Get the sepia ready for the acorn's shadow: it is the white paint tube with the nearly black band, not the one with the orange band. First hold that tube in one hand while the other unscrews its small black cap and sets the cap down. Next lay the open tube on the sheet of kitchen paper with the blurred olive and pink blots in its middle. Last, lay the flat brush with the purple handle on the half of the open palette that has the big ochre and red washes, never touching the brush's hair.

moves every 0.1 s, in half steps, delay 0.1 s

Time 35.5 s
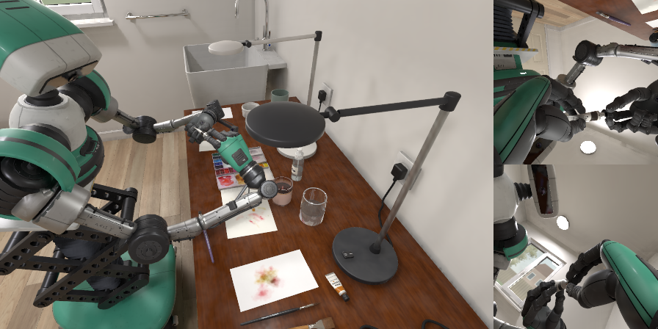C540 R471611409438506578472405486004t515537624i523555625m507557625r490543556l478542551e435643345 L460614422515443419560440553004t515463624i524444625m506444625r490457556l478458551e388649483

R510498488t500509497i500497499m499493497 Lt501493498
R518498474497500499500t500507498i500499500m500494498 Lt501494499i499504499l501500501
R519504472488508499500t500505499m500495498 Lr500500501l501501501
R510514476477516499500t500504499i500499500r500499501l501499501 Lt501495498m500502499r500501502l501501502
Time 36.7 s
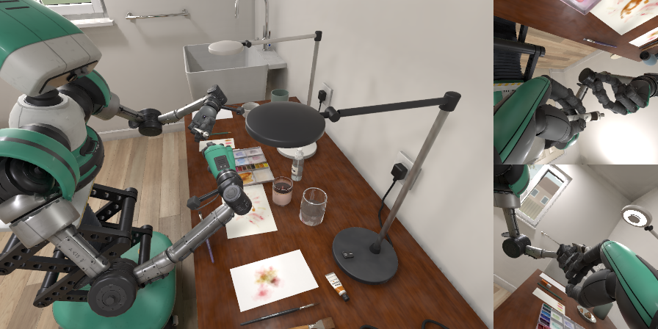C540 R467628406473561574479421558006t515535624i524555626m507557625r490542559l478540554e423647315 L461613423496462408535413534004t515463625i524444626m506444625r490459559l478459554e394642488

R474540514446536497500 L506492506530502459500t501496499
R472542515448536496500 L505492504528502460500
R473542517448534496500r500499500 L504494503527502465500
R474542516447534499500t500504499 L502496504522502473500
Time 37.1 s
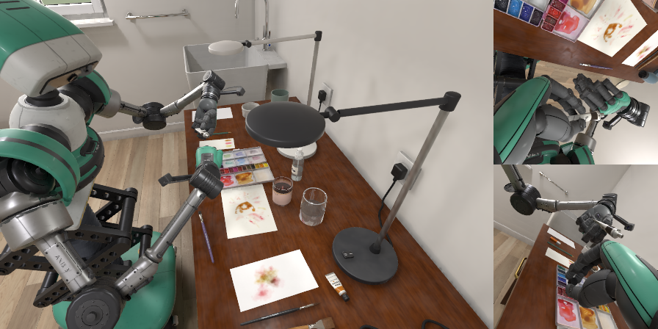C540 R462638408491587549497451587006t515535624i524555626m507557625r490542560l479540554e422640303 L462613424486487402506401513004t515463625i524444626m506444625r490459560l478460555e398637491

R476542515449534498500 L502496504514502479500
R479544516451532497500 L501498502510500485500
R484548513460526497500 L500498500
R489554508473518496500
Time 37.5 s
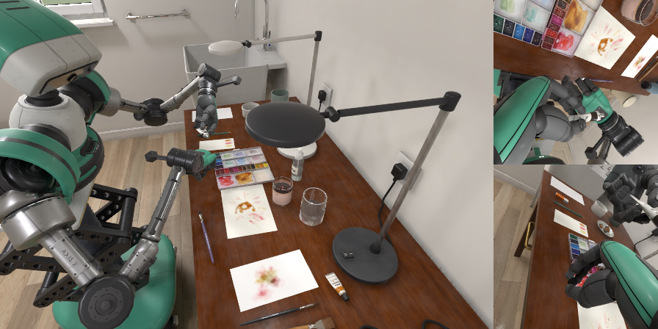C540 R458648410499599513520487597006t515535625i524555626m507557625r490541560l479540554e430636306 L462613425484502401489401500004t515463625i524444626m506444625r490459560l478460555e399634493

R493552504486510499500 L500498500500500500500
R498544501
R500532500
R499520498
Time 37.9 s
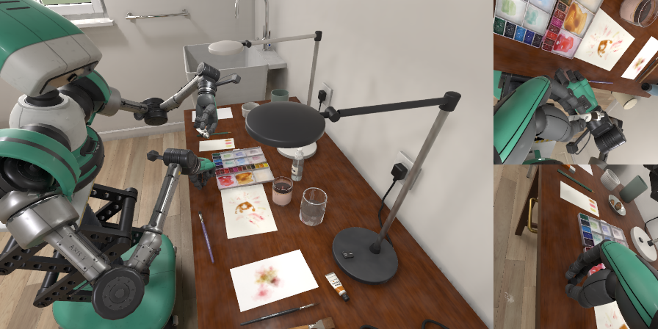C540 R456659411501600500528500596006t515535625i524555626m507557625r490541560l479540554e430639310 L462613425484502401488401500004t515463625i524444626m506444625r490459560l478460555e399634493

R500508500
hold
hold
hold
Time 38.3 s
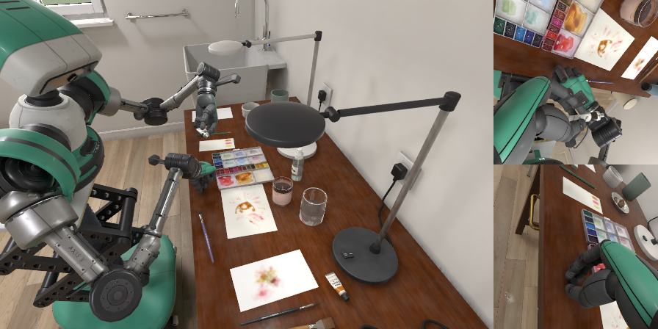C540 R456662411501600500528500596006t515535625i524555626m507557625r490541560l479540554e429639309 L462613425484502401488401500004t515463625i524444626m506444625r490459560l478460555e399634493

Rt500502499m500498499
Rt501500500i500499500m500499500
Rt500499500i500501500m500501500
Rt500498500i500502500m500502500
Ri500503500m500503500
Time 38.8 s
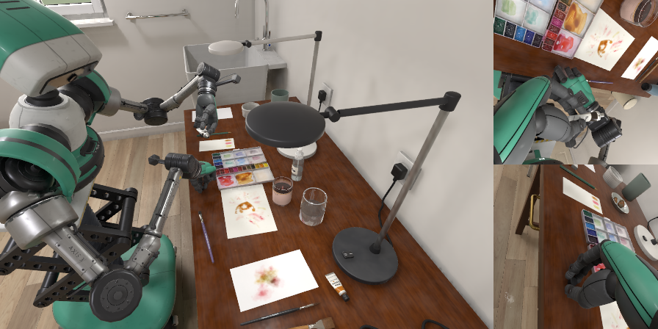C540 R456662411501600500528499596007t516534625i524555626m507558626r490541560l479540554e429639309 L462613425484502401488401500004t515463625i524444626m506444625r490459560l478460555e399634493

Rt500497500i500503500m500503500
Rt500493500i500510500m500508500r500500502l500500502
Rt500492500i500512500m500509500r500499504l500499503
Ri499509500r500499504
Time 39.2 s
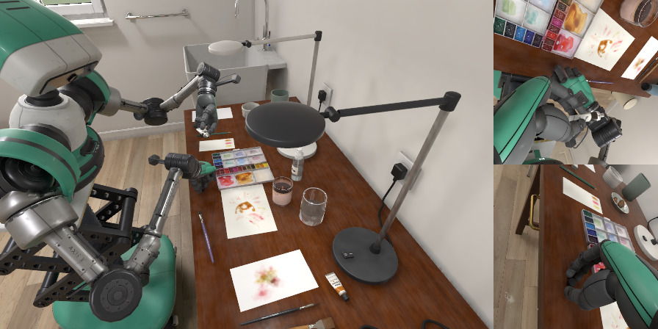C540 R456662411501600500528499596017t515530625i524561626m507563626r490541561l479540555e429639309 L462613425484502401488401500004t515463625i524444626m506444625r490459560l478460555e399634493

Rl500499502
Rr500500502l500500502 Lt502495499m500501500
hold
R499492498
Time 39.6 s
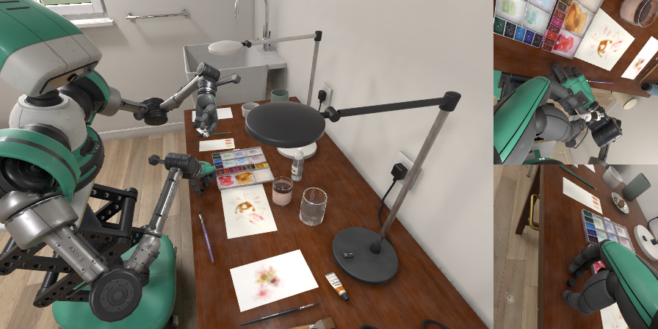C540 R456662411501600500528499596030t515524625i523570626m507569626r490540565l479539558e429639309 L462613425484502401488401500004t515463625i524444626m506444625r490459560l478460555e399634493

R499476498r500500501
R510460497499498498500
R528450492495496496500
R551448484490494494500
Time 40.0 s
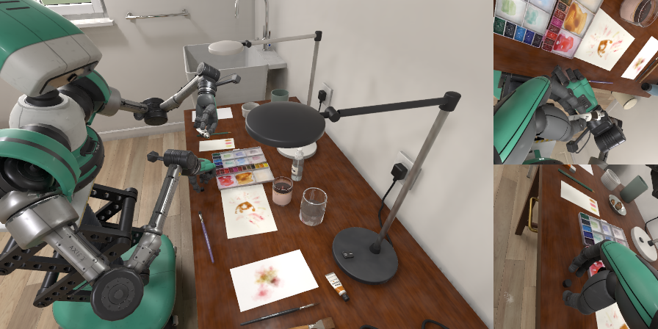C540 R457657411502600500528499596030t515524625i523570626m507569626r490540566l478539559e431638310 L462613425484502401488401500004t516463625i524444626m507444625r490459560l478460555e399634493

R575448476487492493500
R590448470485492492500
R596446467484492491500
R584434475485498490500
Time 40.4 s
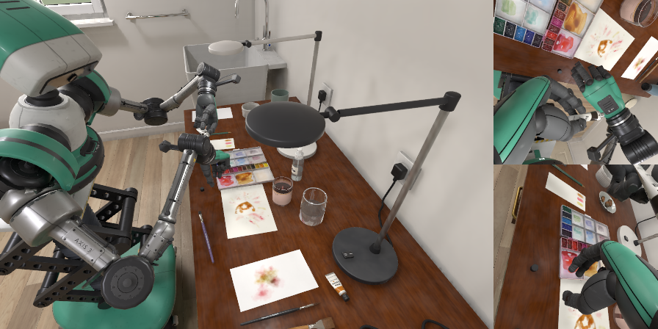C540 R472646405507599491523507597030t515524625i523570626m507569626r490540566l478539559e439630313 L462613425484502401488401500004t516463625i524444626m507444625r490459560l478460555e399634493

R563416487492512489500
R530406500501530488500
R489406517511544492500
R459412529517550493500
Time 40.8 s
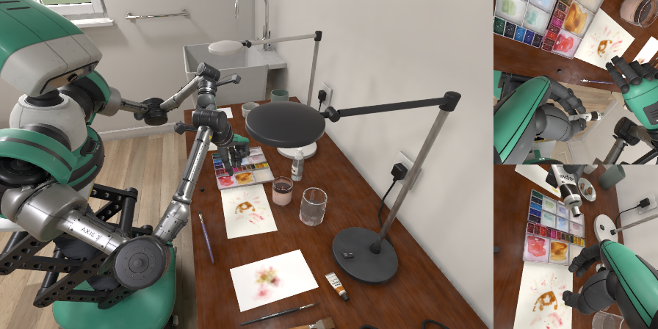C540 R486629402513598484532511594030t515524625i523570626m507569626r490540566l478539559e447621318 L463613425484502401488401500004t516463625i524444626m507444625r490459560l478460555e399634493

R443420533520552494500
R439424535520552496500e521468539
R439426535520552496500e529438532
R443438533519546497500e527426529
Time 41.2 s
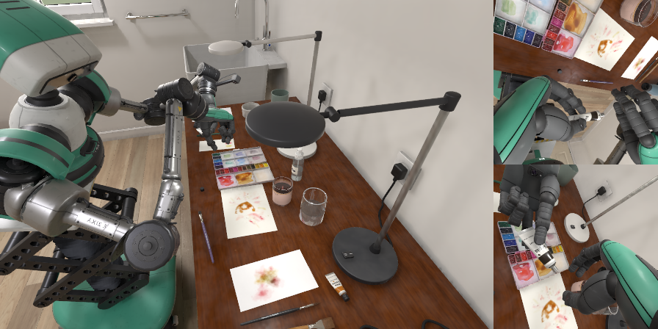C540 R477613408513599493562498579030t515524625i523570626m507569626r490540566l478539559e451616325 L462613425484502401488401500004t516463625i524444626m507444625r490459560l478460555e399634493

R452460530515538499500e520438530
R467482527509526500500e512454523
R482508521e506470506
R493516513e502482495
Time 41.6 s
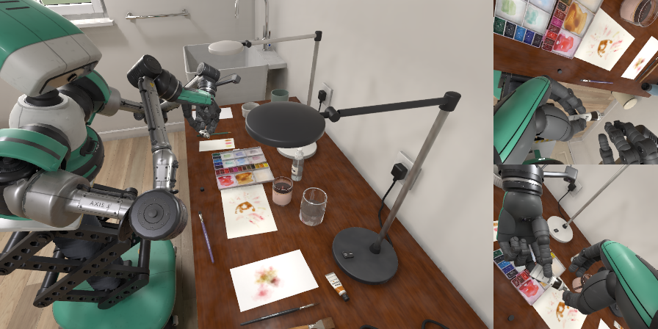C540 R465602416514599501584487553030t515524625i523570626m507569626r490540566l478539559e456602331 L462613425484502401488401500004t516463625i524444626m507444625r490459560l478460555e399634493

hold
hold
hold
hold
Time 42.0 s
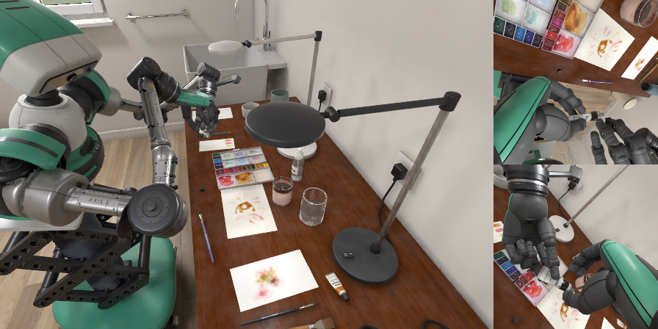C540 R465604417514599501584488552030t515524625i523570626m507569626r490540566l478539559e456600330 L462613425484502401489401500004t516463625i524444626m507444625r490459560l478460555e399634493

R501510502498500501500t500503499i500498499m500498499e501496497
R504520500495502503500t500508499i500495499m500496499r500500499l500500499e500492496
R504522500495502503500t500502500i500499500m500499500r499500500l501500500e501492493
R503520501t500505499i500497500m500497499r500500499l500500499e499494489
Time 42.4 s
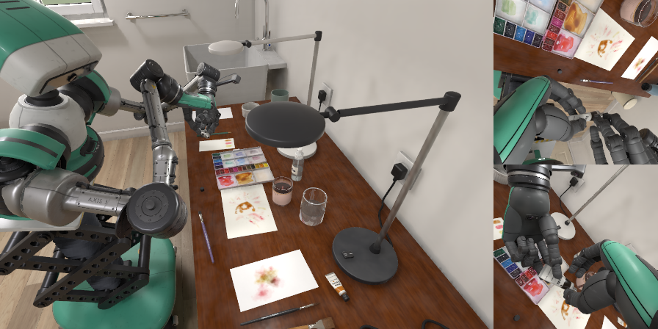C540 R465607417513599499585489552025t515527624i523567625m507567625r490540566l478539559e456599330 L462613425484502401489401500004t516463625i524444626m507444625r490459560l478460555e399634493

R502518499t500498500i500501500m500500501r500500501l500500501e498500492
R502512499500500500500 Lt500495499
R500508500t500497501
R500502500
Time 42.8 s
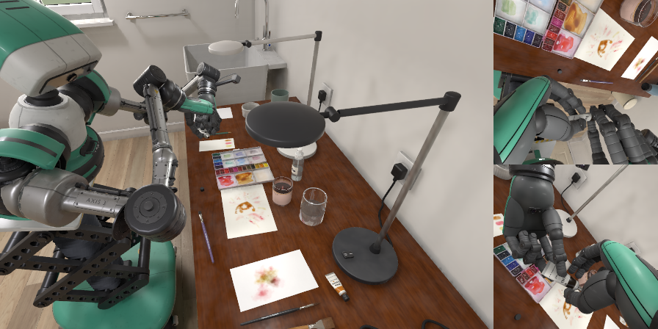C540 R466611417512599498585491552024t515528624i523567625m507567626r490540566l478539560e456599328 L462613425484502401488401500004t515463625i524444626m507444625r490459560l478460555e399634493

hold
Rm500500499
Rt500503500i500498500m500496499
Rt500506500i500496500m500494500
hold
Rt500505500i500496500m500495500
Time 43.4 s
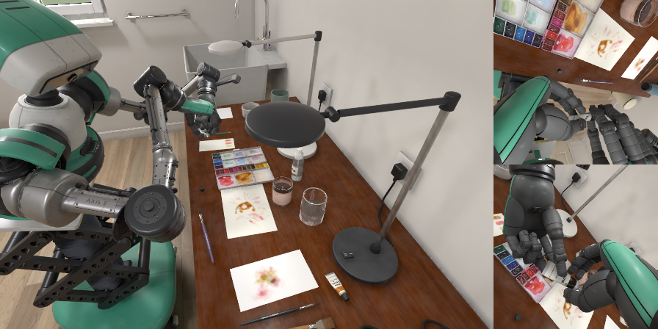C540 R466611417512599498585491552020t515529625i523565625m507563625r490540567l478539560e456599328 L462613425484502401488401500004t515463625i524444626m507444625r490459560l478460555e399634493

Rt500499500i500496501m500499500
Ri500496500
Rt500503499i500499500m500498499
Rt500509498i500499499m499496499r500500498l501500499
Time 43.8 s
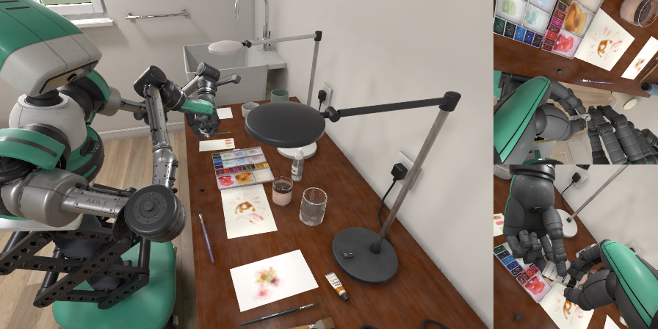C540 R466611417512599498585491552017t515530625i524562626m507561626r490540567l478539560e456599328 L462613425484502401488401500004t515463625i524444626m507443625r490459560l478460555e399634493

Rt501510498r500500497l501500497
Ri500498499r500500497
Rt501507498m500496498r500500497l500500497
Rr500500497
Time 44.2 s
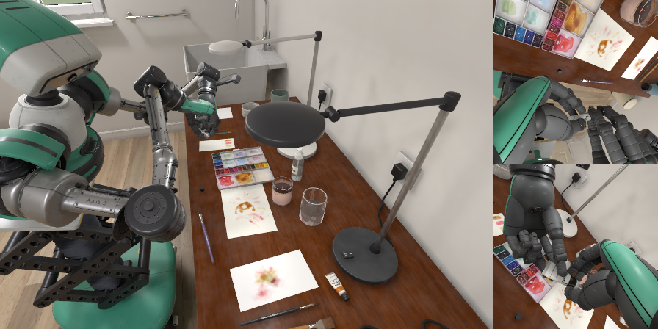C540 R466611417512599498585491552014t515532625i524562625m506560626r490540564l479539557e456599328 L462613425484502401488401500004t515463625i524444626m507444625r490459560l478460555e399634493

Ri499497499r500500497l500500498
Lt501496498i500502499
Lt500499500i500501500m500501500
Rr500501499l500501499 Lt500501500i500499500m500499500
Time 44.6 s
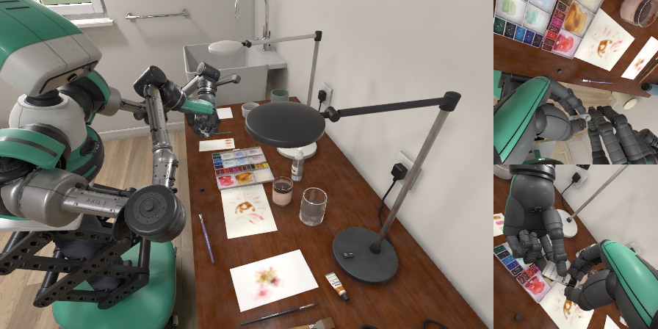C540 R466611417512599498585491552014t515531624i523562625m506560625r490540561l479539555e456599328 L462613425484502401488401500004t515463625i524444626m507443625r490459560l478460555e399634493

Lt500501500m500498500
Lt500502500i500498500m500497500
Rr500501499 Lt500503500i500497500m500497500
Lt500506500i500494500m500495500r500500501l500500501
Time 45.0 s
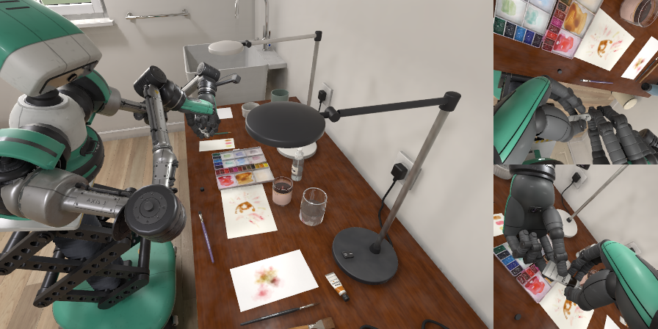C540 R466611417512599498585491552014t515531624i523562625m506560625r490541560l478540554e456599328 L462613425484502401488401500007t515464625i524442626m507442625r490459560l478460555e399634493

Li500496500r500500502l500500502
Lt500502500m500498500l501501503
Lr500500502
R501500497 Lr500500502l500500502
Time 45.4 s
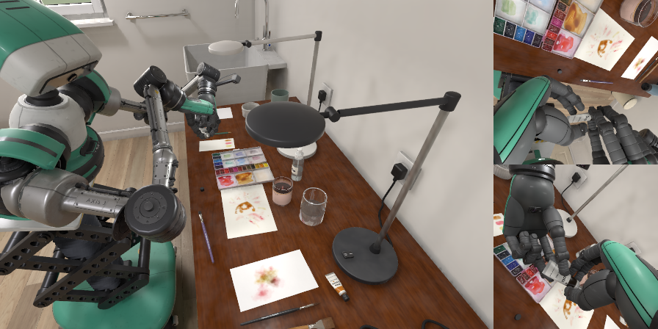C540 R466611417512599498585491552014t515531624i523562625m506560625r490542559l478540554e456599328 L462613425484502401488401500018t515470625i524437626m507437625r490459562l479461557e399634493

R505498488 L502500512r500500502l500500502e496490514
R513498477 L502500526t500500499r500500502e491480525
R522502465 L504504532502502499500e492482523
R531510456503500496500 L505514527505506497500r500501501
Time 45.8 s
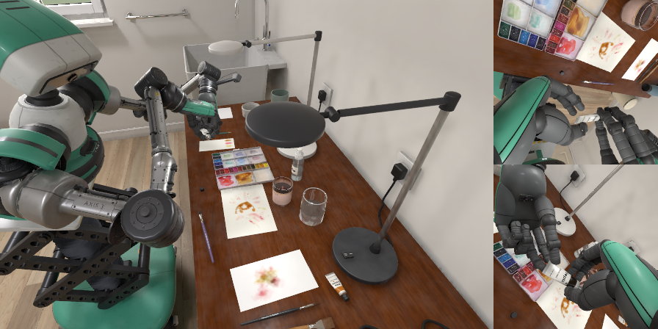C540 R468611414512599498585491552014t515531624i523562625m506560625r490542559l478540554e455600325 L463613428484502401488401499017t515469625i524437626m507437625r490459565l479461559e398632496

R547528448505502488500 L507538496514512492500
R559546441508504482500t499507499 L506556465521518489500r500501501
R567558435509504479500 L504540469517512493500
R568560432511504478500 L501514488
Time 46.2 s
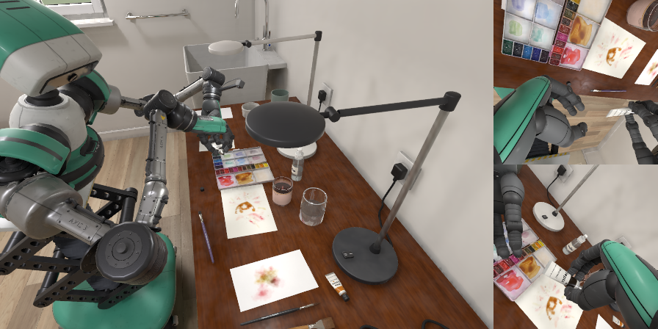C540 R479618402522598502584480550014t515531625i523562625m506560625r490542559l478540554e449604310 L464623426474514404482402491017t515470624i524437626m507437625r490460566l479461559e400630495

R562556429510506476500e431510405 L499500498502500499500
R550550419510506476500 L500504496504502498500
R530538403510504476500 L502534470514512492500
R512528391510504481500 L503566442526522486500
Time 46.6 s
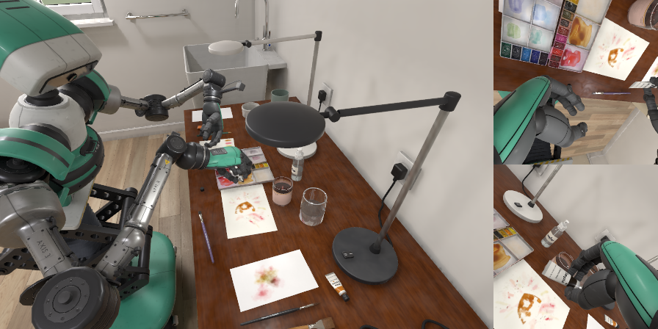C540 R492630386538592508581463545014t515531625i523562625m506560625r490542559l478540554e434607290 L464625425473518405481403487017t515470624i524437626m507437625r490460566l479461559e401630495

R511522390506506490500 L504572423534526479500
R523522395499506503500 L506568418540528474500
R542526400492506518500 L506558413545530469500
R554530405488508529500 L505548407547530466500
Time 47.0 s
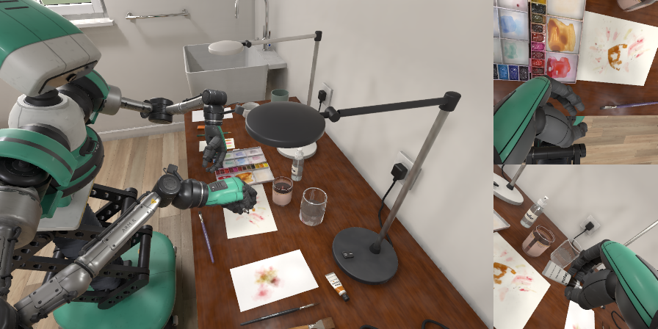C540 R496635362542591508581459541014t515531625i523562625m506560625r490542559l478540554e414597274 L465641409460547421461414469017t515470624i524437626m507437625r490460566l479461559e408630487

R558530405488508533500 L504538405546530464500
R558530405487508532500 L501528404546530462500e558454435
R557528411487506532500 L498514403545528458500e564424437
R551530421488506529500 L500506407544528456500e558416426
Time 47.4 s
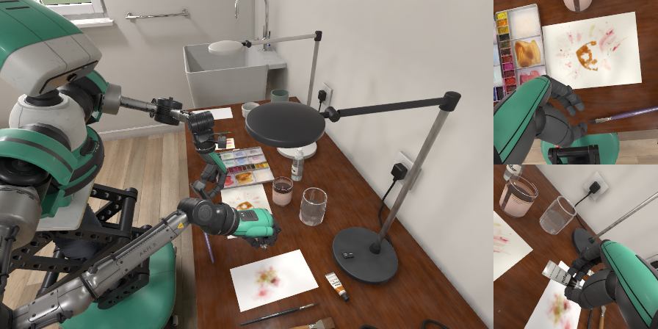C540 R507642343522598499590480539014t515531625i523562625m506560625r490542559l478540554e413595274 L465650392461576449435437457017t515470624i524437626m507437625r490460566l479461559e421623473

R537538442491504521500 L499500412543526457500e545428410
R521544464493504513500 L497496413539524459500e534428402
R508540485 L496494425533522464500e522438409
R501530497 L497494440528518472500e509460423
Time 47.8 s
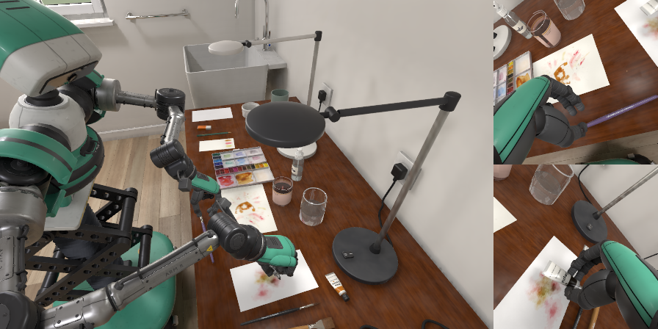C540 R514651330504600492593499537014t515531625i523562625m506560625r490542559l478540554e419599277 L466651374482597483412477459017t515470624i524437626m507437625r490460566l479461559e431606454

R500516500 L496498459518512479500e501478443
L497498472512508484500
L498498488
L498500496502502499500
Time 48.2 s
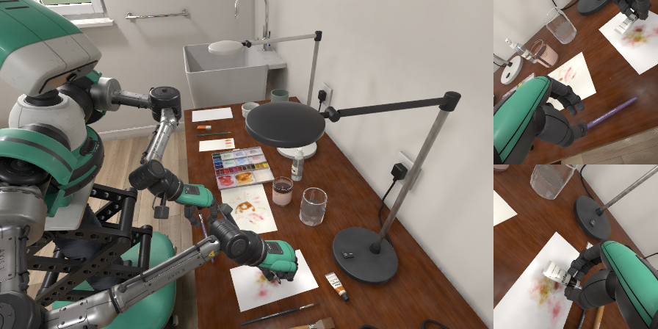C540 R515655329504600491593499536014t515531625i523562625m506560625r490542559l478540554e419600277 L466651364499600501406499467017t515470624i524437626m507437625r490460566l479461559e432599441

hold
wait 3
R498498501
Rt501508498
hold
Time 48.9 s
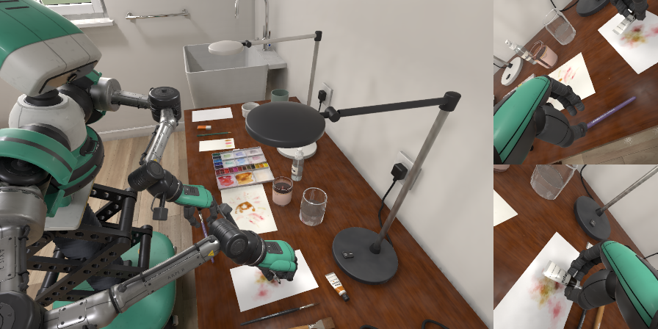C540 R515655329504600491593499536014t515531625i523562625m506560625r490542559l478540554e419600277 L466651364499600501406499467017t515470624i524437626m507437625r490460566l479461559e432599440

R500498500
hold
hold
Lt500501500i500498500m500501500
Lt500510502i499487502m499508494
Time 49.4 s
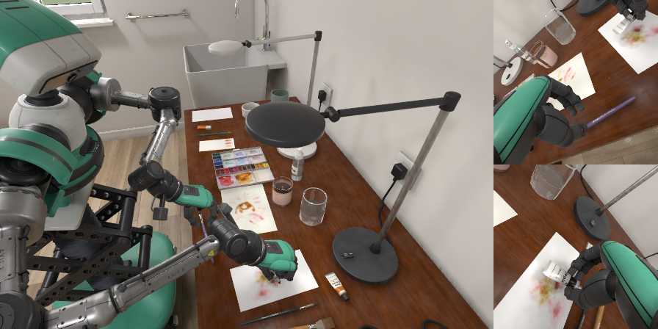C540 R515655329504600491593499536014t515531625i523562625m506560625r490542559l478540554e419600277 L466651364499600501406499467017t515470624i524437626m507437625r490460566l479461559e432599440

Lt500525502i497473502m498518476
Lt500535500i494466499m499519459
Lt500531497i495472496m500508463
Li496485496m501501480
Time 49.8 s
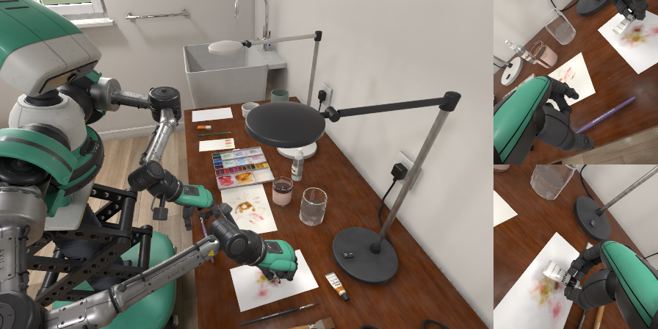C540 R515655329504600491593499536014t515531625i523562625m506560625r490542559l478540554e419600277 L466651364499600501406499467054t515500626i520404627m505458590r490460566l479461559e432599440

Lt500508498i496494498m501500493
Lm501500495
hold
R500506500
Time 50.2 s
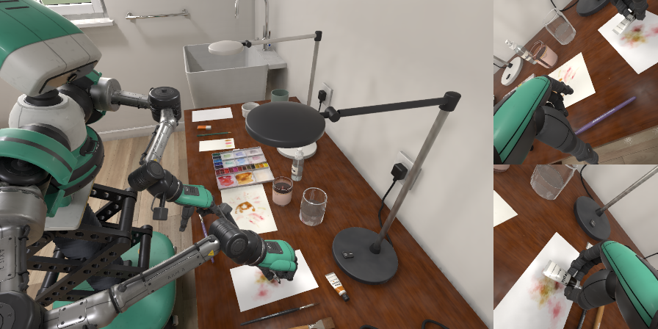C540 R515655329504600491593499536014t515531625i523562625m506560625r490542559l478540554e419600277 L466651364499600501406499467071t515512623i515395624m506457576r490460566l479461559e432599440

R502516499499500503500
R502522499498500505500
R502524499498500505500
R501520497
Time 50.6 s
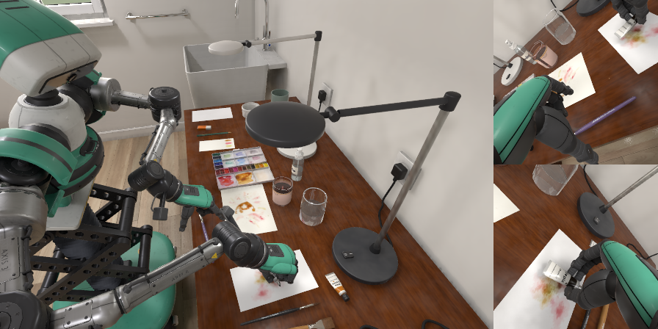C540 R515658329502600491593501536014t515531625i523562625m506560625r490542559l478540554e420601278 L466651364499600501406499467071t515512623i515396624m506457575r490460566l479461559e432599440

R499514498
R500508500
hold
hold
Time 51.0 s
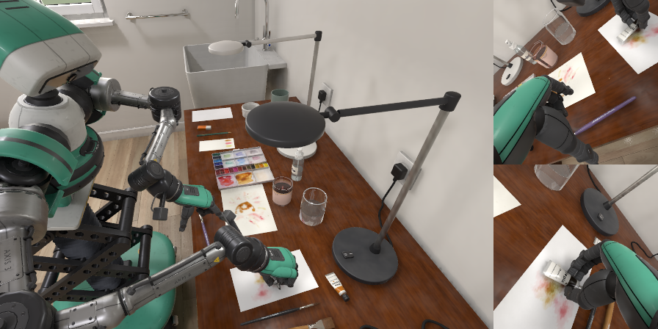C540 R515661329501600490593502536014t515531625i523562625m506560625r490542559l478540554e421602279 L466651364499600501406499467071t515512623i515396624m506457575r490460566l479461559e432599440

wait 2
Rt500506498i500498499m500497499 Lt500493501i500503501
Rt500502500i500499500m500499500 Lt500487501i500508501
Rt500499500i500501500m500501500 Lt500486500i500512501
Rt500499500i500501500m500501500 Lt500488496i500509500
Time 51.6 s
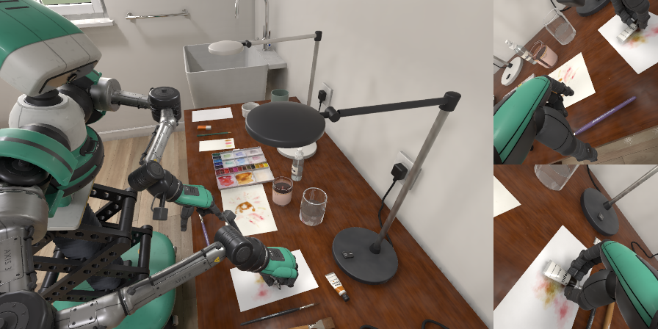C540 R515661329501600490593502536015t515531625i523562625m506560626r490542559l478540554e421602279 L466651364499600501406499467061t515505624i515400626m506457575r490460566l479461559e432599440

Rt500498500i500502500m500502500 Lt500489489i500505498
Rt500498500i500503500m500503500 Lt501489484i500507490
Rt500494500i500506500m500506500r500500501l500500501 Lt500491487i500511483
Rt500493499i500508500m500508499r500498503l500499502 Lt501489492i501510484
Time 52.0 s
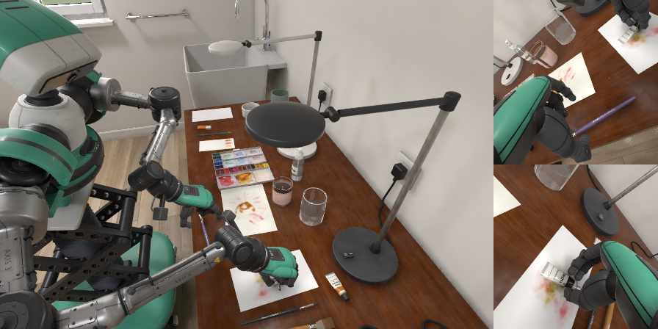C540 R515661329501600490593502536020t515529625i523564625m506563626r490542559l478540554e421602279 L466651364499600501406499467038t516488614i515413623m506457575r490460566l479461559e432599440

Ri500504500r500498503l500499504 Lt501490497i501509491
Rr500498503l501499504 Lt501489499i501510498
Rt500499500r500500502 Lt501492500i502512500
Rt500501500r500500502l500500502 Li501505500
